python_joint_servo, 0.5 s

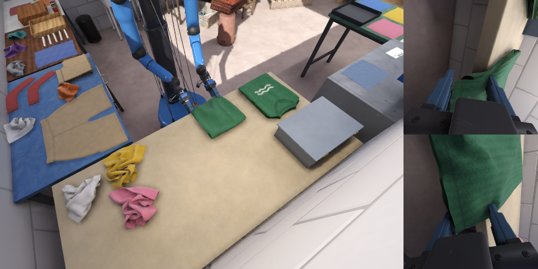R joints -22 -9 81 -49 -24 -31, 521 -113 789, 85 1 -53, 53 0 85, 59. L joints -23 -8 81 -51 -26 151, 524 108 789, 85 1 -53, 53 0 85, 59. Torso joints 737. Base. Camera 1277 -443 1792, -46 24 -85, 55 84 -6
right.servo_j([-0.382, -0.155, 1.421, -0.862, -0.422, -0.550])
right.gripper.move(0.059)
left.servo_j([-0.403, -0.143, 1.412, -0.892, -0.451, 2.638])
left.gripper.move(0.059)
torso.move(0.737)
base.move(0.000, 0.000, 0.000)

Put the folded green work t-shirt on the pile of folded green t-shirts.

right.servo_j([-0.371, -0.149, 1.450, -0.775, -0.444, -0.647])
right.gripper.move(0.040)
left.servo_j([-0.392, -0.136, 1.440, -0.810, -0.469, 2.548])
left.gripper.move(0.039)
